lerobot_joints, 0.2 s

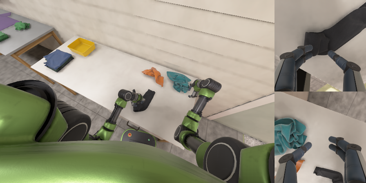R joints 19 12 107 17 -82 156, 561 -349 946, 0 0 -100, -99 -15 0, 45, tips 0 -32 145, 12 31 147, -12 31 147. L joints -14 -16 123 35 -75 131, 391 69 878, 5 -11 -99, 45 -88 12, 41, tips 0 29 146, 12 -28 146, -12 -28 147. Torso joints 658. Base. Camera 97 14 1645, 47 11 -88, 22 -97 0
{"right_j1.pos": 18.6, "right_j2.pos": 11.6, "right_j3.pos": 106.9, "right_j4.pos": 17.0, "right_j5.pos": -82.0, "right_j6.pos": 156.1, "right_grip.pos": 36, "right_thumb_x.pos": 0.0, "right_thumb_y.pos": -31.6, "right_thumb_z.pos": 145.4, "right_index_x.pos": 11.5, "right_index_y.pos": 30.6, "right_index_z.pos": 147.0, "right_middle_x.pos": -11.5, "right_middle_y.pos": 30.5, "right_middle_z.pos": 146.8, "left_j1.pos": -13.6, "left_j2.pos": -15.9, "left_j3.pos": 122.8, "left_j4.pos": 35.0, "left_j5.pos": -75.0, "left_j6.pos": 131.4, "left_grip.pos": 32, "left_thumb_x.pos": 0.0, "left_thumb_y.pos": 29.3, "left_thumb_z.pos": 145.6, "left_index_x.pos": 11.5, "left_index_y.pos": -28.4, "left_index_z.pos": 146.5, "left_middle_x.pos": -11.5, "left_middle_y.pos": -28.3, "left_middle_z.pos": 146.7, "t1.pos": 657.8, "forward.pos": 0.0, "left.pos": 0.0, "turn_left.pos": 0.0}

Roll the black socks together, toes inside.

{"right_j1.pos": 18.6, "right_j2.pos": 11.6, "right_j3.pos": 107.0, "right_j4.pos": 17.0, "right_j5.pos": -82.0, "right_j6.pos": 156.1, "right_grip.pos": 36, "right_thumb_x.pos": 0.0, "right_thumb_y.pos": -32.0, "right_thumb_z.pos": 145.9, "right_index_x.pos": 11.5, "right_index_y.pos": 30.3, "right_index_z.pos": 147.1, "right_middle_x.pos": -11.5, "right_middle_y.pos": 30.5, "right_middle_z.pos": 147.0, "left_j1.pos": -10.6, "left_j2.pos": -17.5, "left_j3.pos": 122.9, "left_j4.pos": 37.5, "left_j5.pos": -76.0, "left_j6.pos": 126.9, "left_grip.pos": 32, "left_thumb_x.pos": 0.0, "left_thumb_y.pos": 29.1, "left_thumb_z.pos": 145.5, "left_index_x.pos": 11.5, "left_index_y.pos": -29.2, "left_index_z.pos": 146.1, "left_middle_x.pos": -11.5, "left_middle_y.pos": -28.2, "left_middle_z.pos": 146.6, "t1.pos": 657.8, "forward.pos": 0.1, "left.pos": -0.1, "turn_left.pos": 0.0}
